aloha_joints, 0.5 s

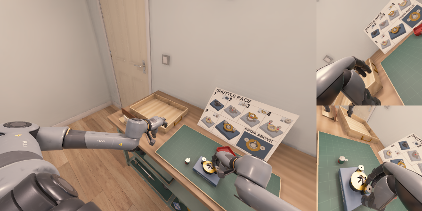R joints 46 56 -71 121 30 -57 57, 517 -53 874, -1 -1 -100, 88 47 -1, 30, tips 17 23 123, 26 70 124, 6 69 124, -13 40 65. L joints 10 84 -42 125 2 -36 74, 549 280 925, 34 4 -94, -92 21 -33, 69, tips 16 -4 124, 27 -89 125, 6 -89 125, -13 -40 67. Torso joints 669. Camera 126 44 1441, 71 41 -57, 50 -87 0
[0.166, 1.458, -0.725, 2.176, 0.038, -0.631, 1.293, 0.72, 0.016, -0.004, 0.124, 0.027, -0.089, 0.125, 0.006, -0.089, 0.125, -0.013, -0.040, 0.067, 0.807, 0.975, -1.247, 2.106, 0.531, -0.999, 1.000, 0.31, 0.017, 0.023, 0.123, 0.026, 0.070, 0.124, 0.006, 0.069, 0.124, -0.013, 0.040, 0.065, 0.669]

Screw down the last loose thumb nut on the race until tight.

[0.168, 1.461, -0.725, 2.178, 0.041, -0.632, 1.293, 0.72, 0.016, -0.004, 0.124, 0.028, -0.090, 0.125, 0.006, -0.089, 0.125, -0.013, -0.041, 0.066, 1.058, 1.069, -1.370, 2.002, 1.293, -0.656, 0.009, 0.31, 0.017, 0.023, 0.123, 0.026, 0.070, 0.124, 0.006, 0.070, 0.124, -0.013, 0.040, 0.066, 0.668]
